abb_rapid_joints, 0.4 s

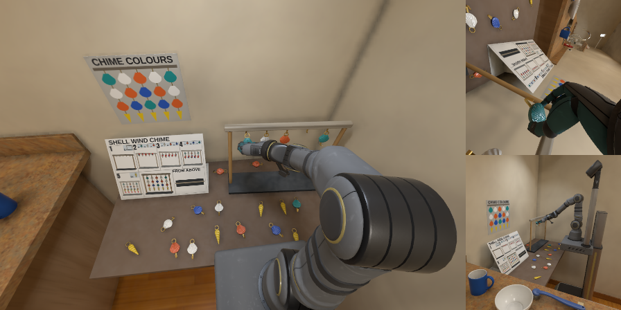R joints 12 -4 -1 138 -79 -46 -23, 482 40 341, 88 -4 -47, 5 100 -1, 22, tips 13 16 104, 13 64 105, 5 36 58. Torso joints 589. Base. Head -7 49. Camera 17 150 819, 66 -8 -75, -12 -99 0
MoveAbsJ [11.7,-3.7,-1.1,137.8,-79.2,-46.5,-22.7], vmax, fine, tool0;
g_MoveTo 21.9;
Set_thumb [13.3,15.7,104.1];
Set_index [12.7,64.0,105.4];
Set_middle [5.3,36.3,58.0];
Set_torso [589.1];
Set_base [0.0,0.0,0.0];
Set_head [-6.7,48.6];

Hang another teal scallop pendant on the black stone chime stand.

MoveAbsJ [11.5,-1.9,-0.9,137.0,-77.3,-46.5,-24.9], vmax, fine, tool0;
g_MoveTo 7.0;
Set_thumb [12.8,20.0,103.8];
Set_index [13.1,59.3,104.9];
Set_middle [5.3,36.3,57.8];
